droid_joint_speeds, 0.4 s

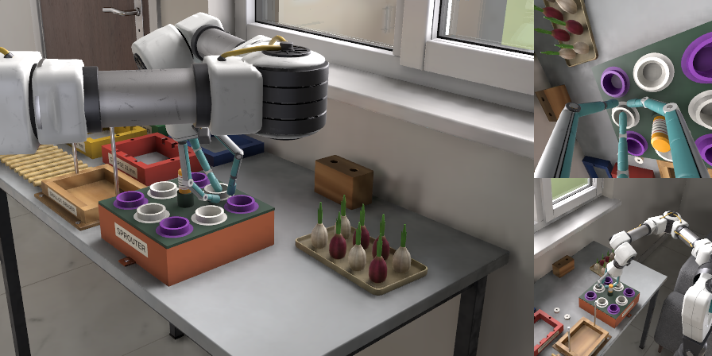R joints 96 34 -90 112 -113 85 125, 554 -35 91, 39 1 -92, -65 71 -27, 19, tips 0 -16 200, 13 8 198, -14 8 200. Torso joints 253. Base. Camera -128 -1004 605, 59 72 -38, 78 -63 0

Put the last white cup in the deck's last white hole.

[0.12, 0.21, 0.08, -0.16, 0.35, 0.04, -0.30, 0.77, 0.000, -0.024, 0.001, 0.012, 0.006, 0.000, -0.020, 0.012, 0.002, -0.002, 0.000, 0.000, 0.000]
